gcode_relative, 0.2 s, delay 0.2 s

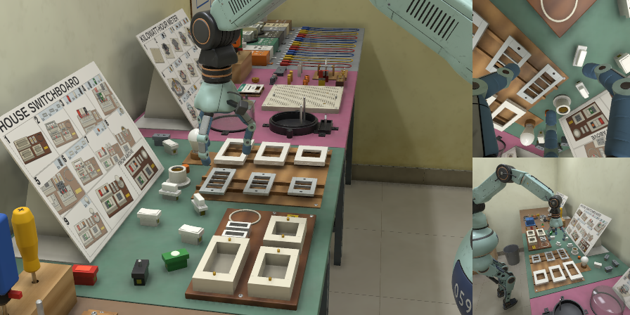R 356 -504 118, 1 0 -100, 99 -17 1, 94, tips 0 -55 147, 47 27 147, -48 27 147. Base. Camera 571 689 611, -19 -90 -39, -98 22 -3

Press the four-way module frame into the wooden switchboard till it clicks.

G91 G1 X0.2 Y-21.3 Z-31.4 A-0.1 B-0.1 C-4.7 S93.9
